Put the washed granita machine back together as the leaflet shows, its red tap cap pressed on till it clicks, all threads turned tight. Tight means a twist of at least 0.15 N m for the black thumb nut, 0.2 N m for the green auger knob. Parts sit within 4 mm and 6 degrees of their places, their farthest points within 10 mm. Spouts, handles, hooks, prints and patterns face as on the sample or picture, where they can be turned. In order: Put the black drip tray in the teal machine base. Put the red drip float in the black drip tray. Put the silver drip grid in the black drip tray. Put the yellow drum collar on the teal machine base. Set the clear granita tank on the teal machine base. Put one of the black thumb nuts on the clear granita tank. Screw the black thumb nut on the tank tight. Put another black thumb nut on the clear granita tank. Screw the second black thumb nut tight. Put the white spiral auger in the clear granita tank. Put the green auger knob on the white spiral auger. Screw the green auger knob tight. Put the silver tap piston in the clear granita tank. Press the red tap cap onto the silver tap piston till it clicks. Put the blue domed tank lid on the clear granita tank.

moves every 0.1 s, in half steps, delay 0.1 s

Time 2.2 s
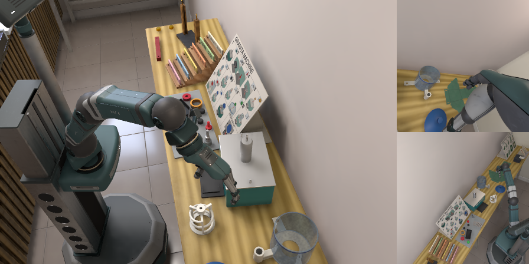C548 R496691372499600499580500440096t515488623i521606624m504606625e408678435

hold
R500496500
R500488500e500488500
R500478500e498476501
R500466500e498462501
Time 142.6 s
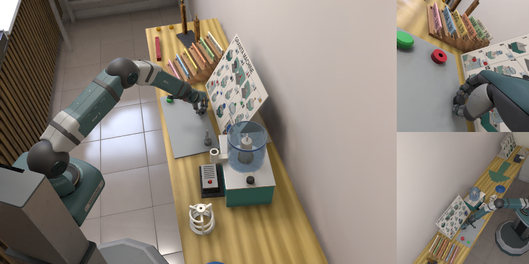C548 R484786539512599494549500587020t515529624i524564625m507565625e427671467

Ri499493498
hold
R500498500
R500494500
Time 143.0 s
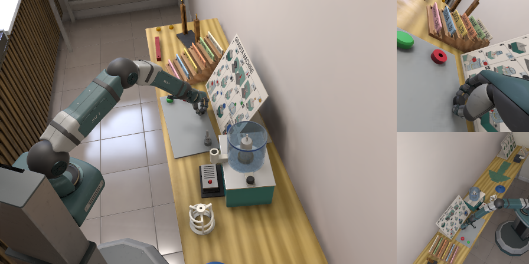C548 R484785539512599494549500587020t515529624i524563625m506564625e427671467

R500488500
R501474497
R504460494
R513446479500504500500
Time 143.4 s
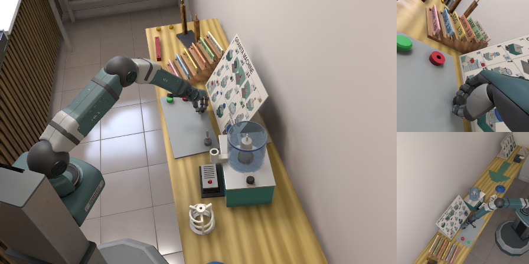C548 R484782539512599494549500587020t515529624i524563625m506564625e426669466

R523436462500508500500
R536430437500512500500
R546428419500514500500
R555430409498518501500
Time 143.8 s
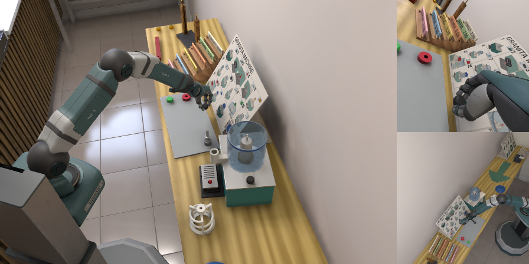C548 R490769530512599493555499584020t515529624i524563625m506564625e426659460

R560432401498520501500
R564436395500520500500
R567440391500522500500
R568446389498522501500
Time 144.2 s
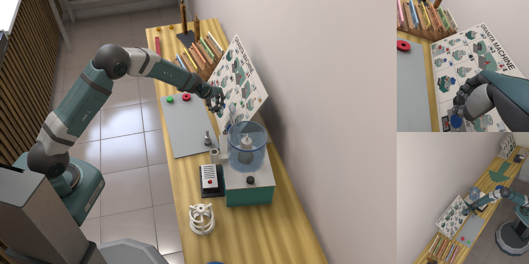C548 R502755509511599492566499575020t515529624i524563625m506564625e427647448

R569450386498522501500
R568458384498522501500
R568470389500522500500
R558488406500520500500
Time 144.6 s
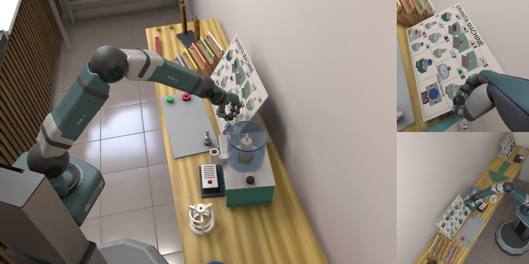C548 R515745487508599490577500564020t515529624i524563625m506564625e429640437

R544506425500514500500
R526516454500508500500
R512518477
R506512493
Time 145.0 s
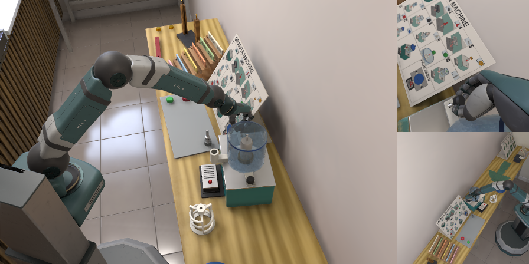C548 R523746474507599489583500556020t515529624i524563625m506564625e432641431

hold
R500500500500500500500
Rt500512497i499495499
R500500500
hold
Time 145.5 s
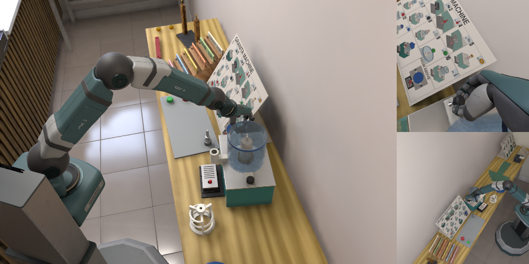C548 R523747473507599489583500556020t515529624i524563625m506564625e433642431

hold
hold
R499506498
R499512498502502499500
R499518498
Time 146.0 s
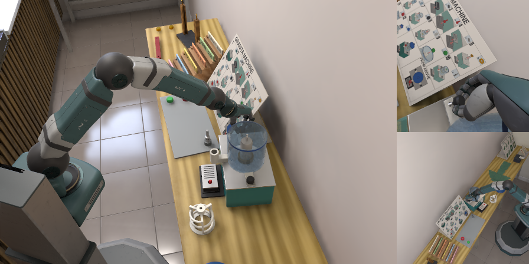C548 R523748473508599489583500556020t515529624i524563625m506564625e434642431

R498518501
R498514501
R500510500
hold
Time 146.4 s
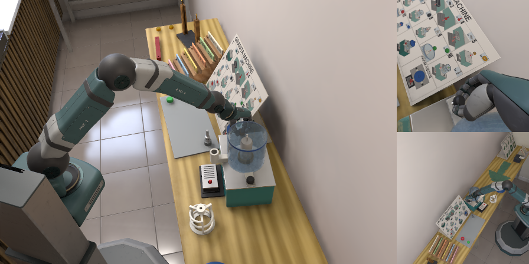C548 R523751473508599490583499555020t515529624i524563626m506564625e435643431

hold
hold
R500506500
R500510500t500509498i499496499m500495498
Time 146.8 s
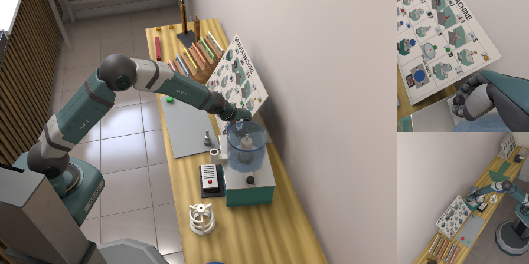C548 R523752473508599490583499555020t515529624i524563626m506564625e435644431

Rt500503499i500499499m500498499
R499500498t500499500i500501500m500501500
Rt500497500i500503500m500503500
Rt500495500i500505500m500505500
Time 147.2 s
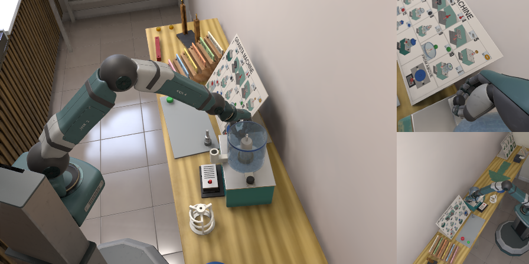C548 R523753473508599490583499555023t515528624i524565625m506565625e435644432

Rt500493500i500508500m500507500
Rt500496500m500505500
Ri500503500
hold
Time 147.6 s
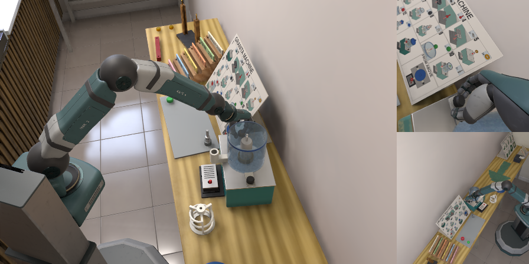C548 R523753473508599490583499555035t515522624i524572626m506572625e435644432

Ri500499500
hold
R500498500t500505500i500495500m500495500
R500488500498498501500i500495500
R499476503496494500500i500495500m500495500
R498458505487482499500t501500500i500499500m500499500
R497444508475466498500t501506499i499496499m500497499
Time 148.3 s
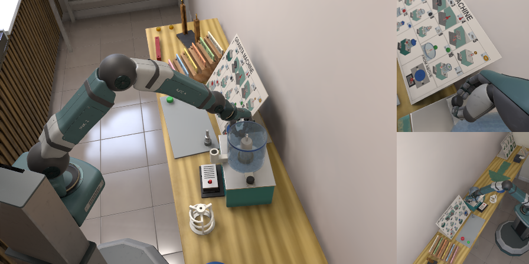C548 R523751473508599489582500557026t515526624i524567626m506567625e434643431

R496440510462448499500t500502500i500498500m500499500
R494448511454434500500t500508499i499495499m500496499
R493460509450422500500t500498500i500501500m500501500
R491470508450416500500t500498500
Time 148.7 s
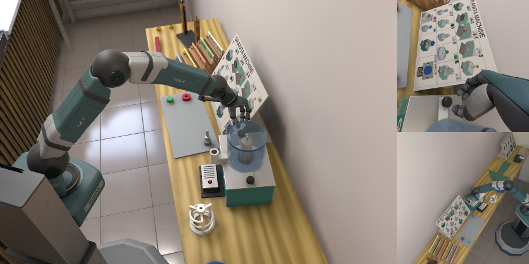C548 R522739474516594470559516580020t515530624i524564625m506565625e431640432

R489478505452412499500t500496501
R490484502454410500500
R490492498456408504500
R490498496458406505500
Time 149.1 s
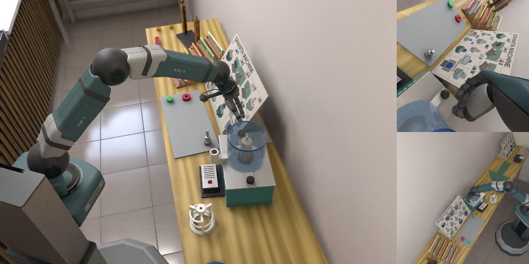C548 R521733475545579457497549587024t515527624i524566625m506566625e431641435

R491504495461406506500
R492510491465404509500
R497516488468404511500
R498524486472404512500
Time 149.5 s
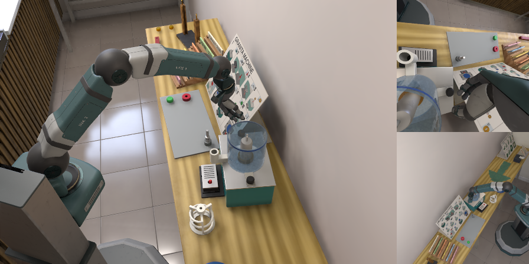C548 R520734475564572472450566556024t515527624i524566625m506566625e432643436

R503534486478406514500
R503546486480410515500
R504556490487426514500
R503558492491446510500t500506500i500496500m500496500
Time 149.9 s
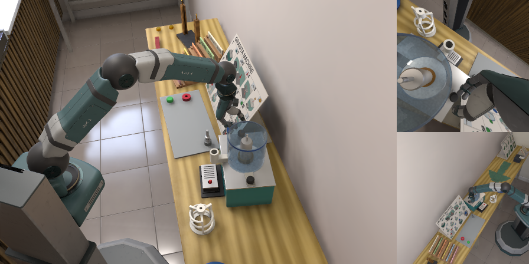C548 R520741473565576504424565500024t515527624i524566625m506566625e436648437

R502548495496468506500
R501534497499486503500t500506500m500496500
R501518502500500500500t500505500i500496500m500496500
R499508503500512500500t500504500i500496500m500496500
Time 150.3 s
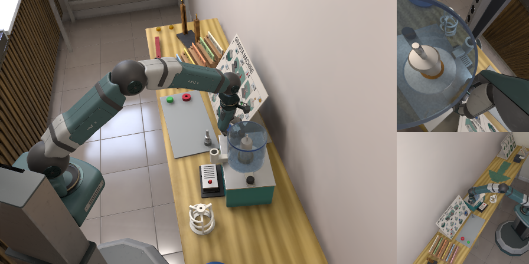C548 R521751472558580517424560477015t515533624i524562625m506563625e440653437

R499502507500542500500t500500499i500496500m500496500
R499504513500572500500t500499499i500495500m500501500
R503504518500598500500i500497500
R507502521500614500500t501509498i500498499m500497499
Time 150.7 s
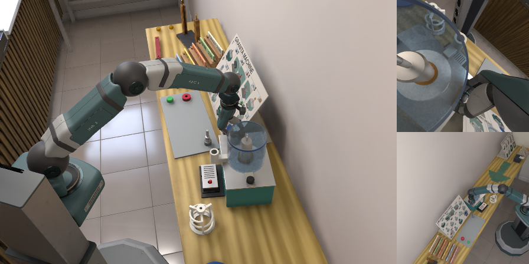C548 R520752473561580502420561498013t515532624i524559625m506560625e440655439

R511502521500620500500t501510498i499499499
R514502518500622500500m500496499
R517502514502622499500i499497499
R520504511503620497500t501507499
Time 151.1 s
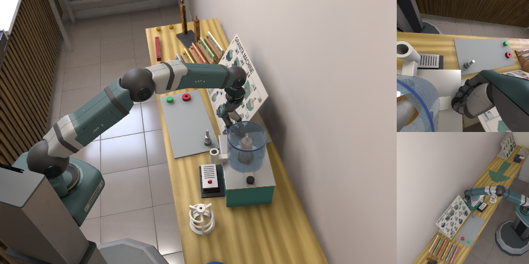C548 R521752475542580457444560557011t515534624i524559625m506561626e444665443

R519502505506614493500
R516502502509600492500
R511502500506564493500
R506504499503526497500
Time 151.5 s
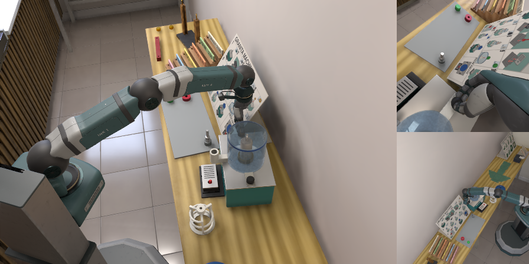C548 R523751476502581442504558581011t514534624i524559625m506561626e447673443

hold
R502504499
Rt501505498i499498499
R500504500500498500500t500502500i500499500m500499500
R500504500500488500500t500499500i500501500m500501500
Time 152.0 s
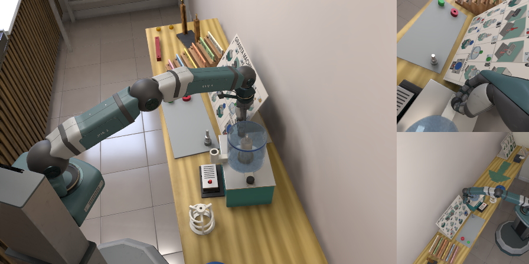C548 R523751476497582443513557581011t514534625i524558625m506561626e448673442

R496502500497460503500t500497500i500503500m500504500
R488500498494428507500t500495500i500506500m500506500
R485500495494402507500t500493500i500507500
R483498492495388504500i500506500m500502499
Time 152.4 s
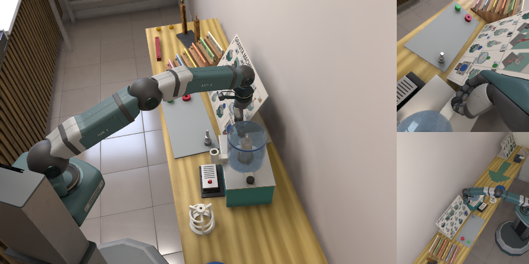C548 R523752476511580442490559580016t515532624i524561625m506564626e447673443

R483498490498382501500i500502500
R486498487498380501500t501500500
R488498483498382501500t500501500
R494498481500382500500t500507500i500495500m500495500
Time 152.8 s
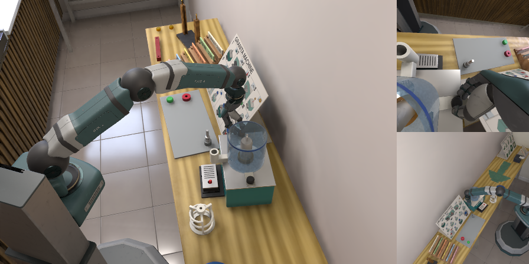C548 R521751475550580466435560546025t515526625i524566625m506566625e443662442

R498500481500388500500t500506500
R499504483500400500500t500506500i500495500
R501504491500442500500t500505500i500495500m501500500
R501504497500488500500t500500499i500495500m500501500
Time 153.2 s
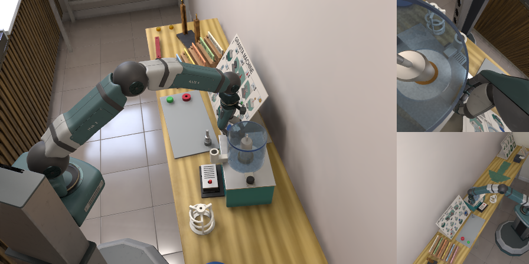C548 R521752473560579511422561486015t515532625i524562625m506562625e440654438

R499504507499536503500t500500499i500494500
R499504513501572502500t500508498i499498499m499497499
R504502520500600500500t501510498m500496499
R507502521500614500500
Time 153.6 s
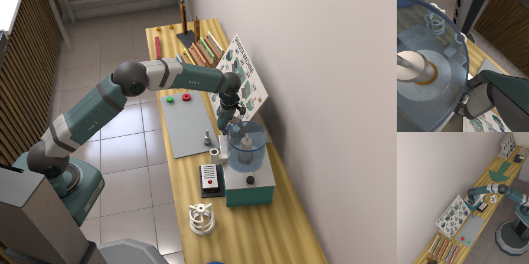C548 R520752473560580501420560499014t514531624i524558626m506562625e440655439

R509504522500620500500i499497499
R512504519500620500500
R517504514502620499500t501507498
R520504511503620497500
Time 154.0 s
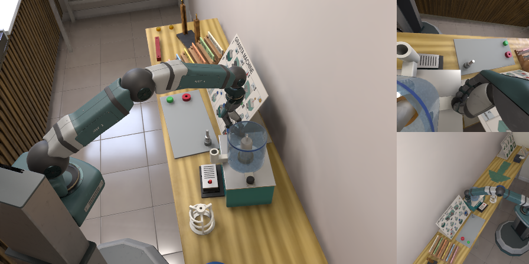C548 R521752475537580453451560563012t515533624i524560626m507561625e445669443

R519502505506614493500
R518502501509600492500
R511502500508562492500
R506502499503526497500
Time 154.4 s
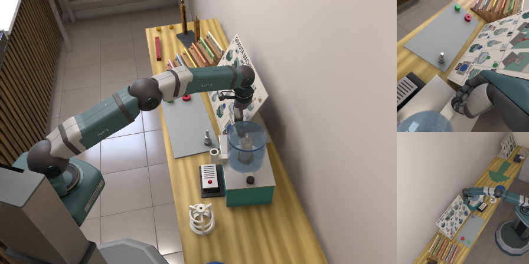C548 R523752476499582442510558581012t515533624i524560626m507562626e448673442

hold
Rt503507499m499496498
Rt502505499i500498499m500497499
R500504500500496500500t500502500i500499500m500499500
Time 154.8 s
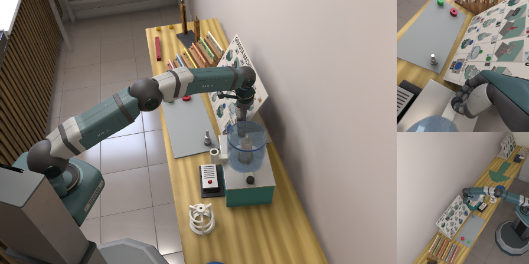C548 R523752476496582443514557581012t515533624i524560626m506562626e448673442

R500504500500486500500t500499500i500501500m500501500
R494502501497458503500t500497500i500503500m500504500
R488500498494428507500t500495500i500505500m500506500
R485500495492402508500
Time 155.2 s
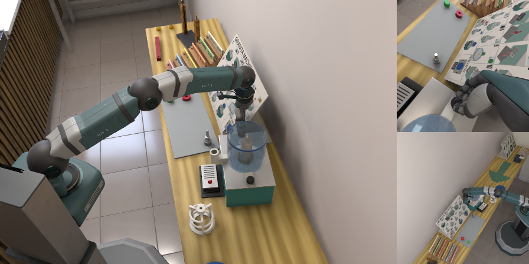C548 R523752476503581442503558581015t515532625i524561626m506562626e447673443

R484498494495388504500t499496500m500502500
R485498489498382501500t500499500i500502500
R485498485498380501500
R488498481498380501500m500499500
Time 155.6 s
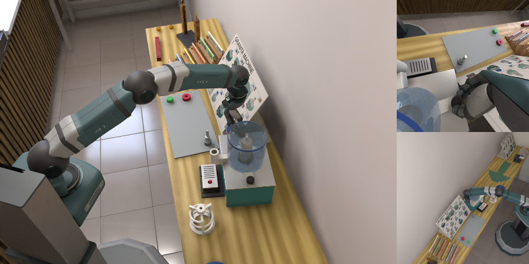C548 R521751475546580461440560553024t514528625i524565626m507567626e443662442

R494498481500382500500t501506500i500494500m500494500
R498502481500388500500
R500504485498402501500t500506500i500494500m500494500
R501504491498442501500t500505500i500493500m500499500
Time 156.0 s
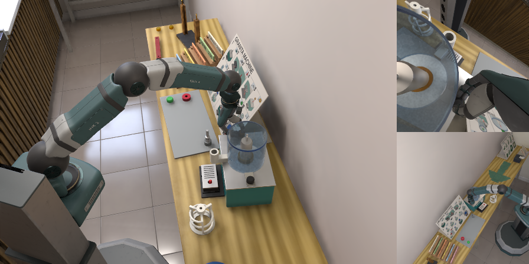C548 R520752473560580507421561492015t515532625i524561626m507562626e440654438

R501504497500488500500t500500499i500493499m500500499
R499504507500536500500i500493499
R500504515500572500500t500507498i499497499m500496499
R504502520500600500500t501512498m500495499
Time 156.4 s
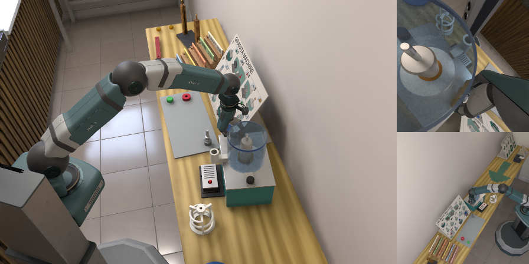C548 R520752473560579510422561487013t515531625i525556626m507561625e440654438

R507502521500612500500t501511498i498498499
R511504521500620500500
R514504518500620500500t501508498i499496498
R517504514502620499500
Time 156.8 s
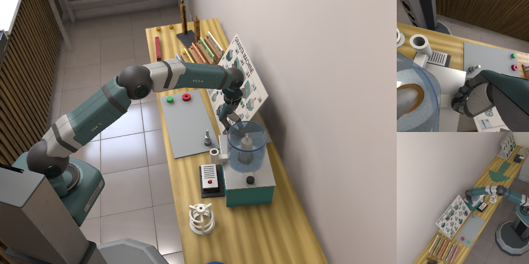C548 R521752475546580461439560551011t515534625i524558626m507561626e444665443

R519504509503620497500
R519502505506614493500
R518502501509600492500
R513502499506562493500
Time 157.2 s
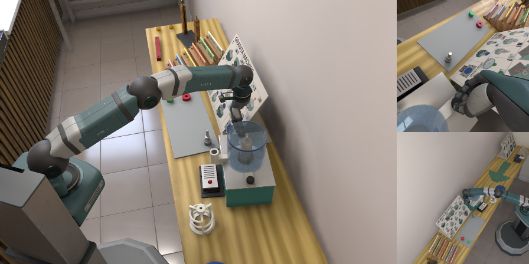C548 R522752476511580442490559580011t515533625i524557625m507561626e447673443

R506502498503526497500
R502504499m499494497
hold
Rt501506498i499497499m499496498
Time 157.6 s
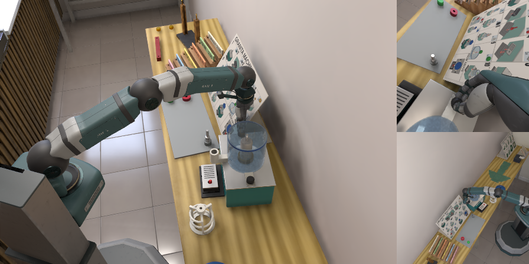C548 R523752476496582443514557581011t515534625i524557625m507561626e448673442

R502504499500496500500t501502500i500499500m500499500
R500504500498486501500t500499500i500501500m501501500
R496502500495458504500t500497500i500504500m501504500
R490500498494428507500t500495500i500506500m500506500
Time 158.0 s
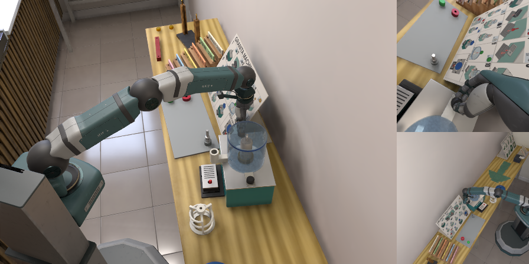C548 R523752476499582442511557581012t515533625i525558626m506561626e448673442

R485500495494402507500t500493500i500509500
R483498492495388504500i500506500m500502500
R483498490498382501500t500498499i499503500m500500499
R485498485498380501500t500501500
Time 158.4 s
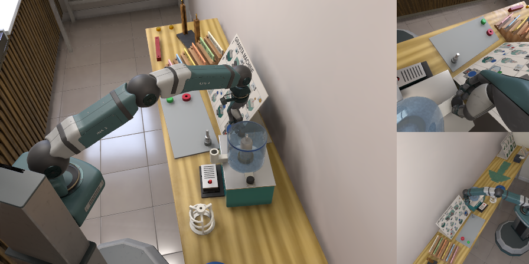C548 R522752475536580452452560564026t515526625i524566626m507567626e444665443

R488498481498380501500t500502500
R494500481500382500500t500506500i500494500m500495500
R498502481500388500500t500506500
R502504484500402500500t500506500i500494500m500495500
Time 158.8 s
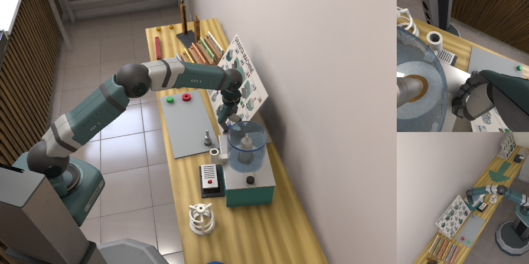C548 R521751474560580489422561515023t515528625i524565626m507565625e441657440

R501504491500442500500t500505500i500494500m500494500
R499504498500488500500t499500500i500494500m500499500
R499504507499536503500t500505498i500498499m500498499
R502502514501572502500t500509497i499499498
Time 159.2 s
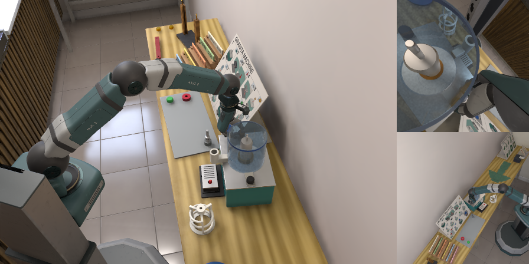C548 R520752472559579516423561480013t516531625i524558626m507560626e440654438

R504502520500600500500t501512497i499498499m499496499
R505502522500614500500t501510498
R509504520500620500500t501508498i500496499
R514504518500622500500m500495498
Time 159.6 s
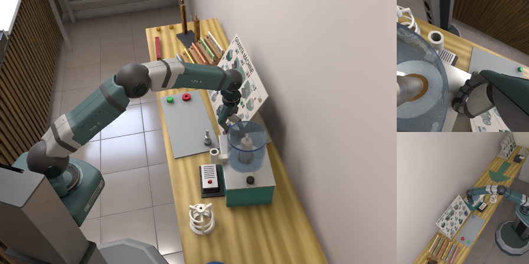C548 R521752474556580478426560529011t515534624i524559626m506560626e442659441

R517504514502622499500
R520504511503620497500
R519502505506614493500
R518502501508602492500
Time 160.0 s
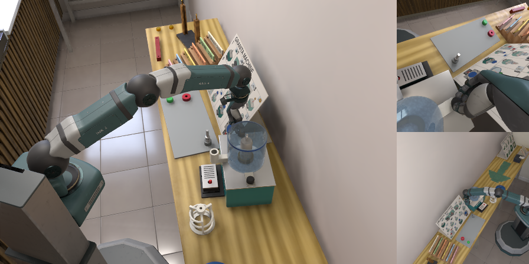C548 R522752476516580442481560578011t516533624i524558625m506560626e447673443

R511502500506564493500
R504502500503526497500
hold
hold
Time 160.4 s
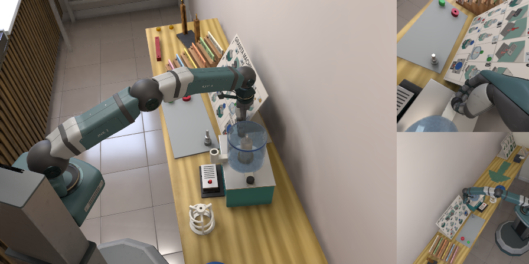C548 R523752476497582443513557581011t515533624i524558625m507560626e448674442

R500502500500498500500t501506499m500496498
R500502500500488500500t500502500i500499500m500499500
R496502500497460503500t500499500i500501500m500501500
R488500498494428507500t500497500i500503500m500504500
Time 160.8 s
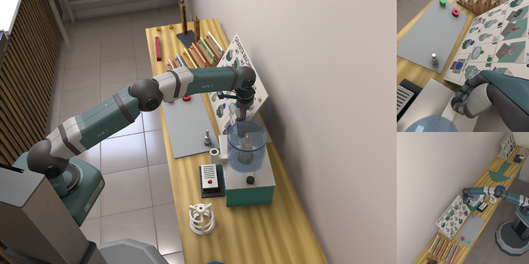C548 R523752476499582442510558581012t515533625i524558625m507560626e448673442

R485500495494402507500t499495500i500505500m500506500
R484498494495388504500t499494500i500507500m500507500
R483498490499382503500t500494500i499506500m500503500
R485498485498382501500t500499500m500500499
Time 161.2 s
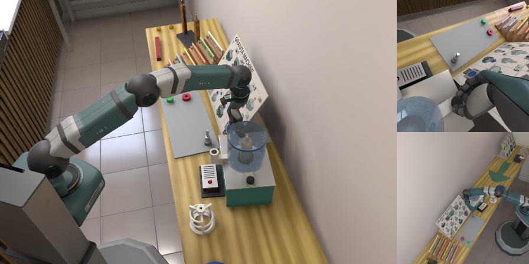C548 R522752475532580449459560569021t515529625i525564625m507566626e445668443

R490500481500382500500i499500500
R494500481500382500500t500507500i500495500m500493499
R497502482500386500500m500494500
R500502485500400500500t500506500i500495500
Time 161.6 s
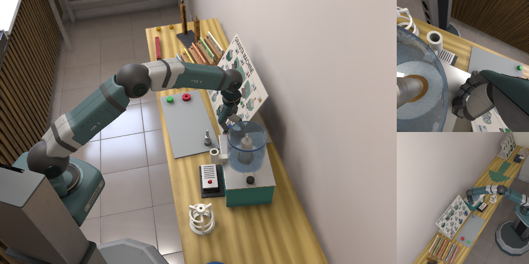C548 R521752473560580489422561515023t515528625i524566625m507565625e441657440

R501502491500442500500i500495500m500495500
R501504497498488501500t500500499i500495500m500499500
R499504507499536503500i500495500
R500502515500572500500t500503499i500498500m500498499
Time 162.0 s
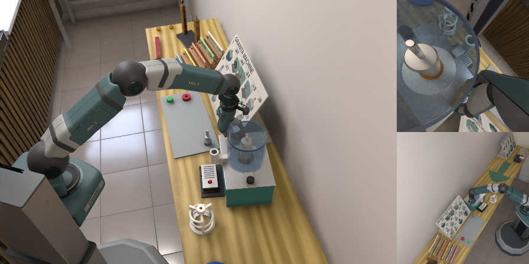C548 R520752472559580514422560482014t515531625i524559626m507560626e440654438

R504502520500600500500t501510498i499498499m499495498
R507502521500614500500
R510502519500620500500
R514502518500620500500i500497499
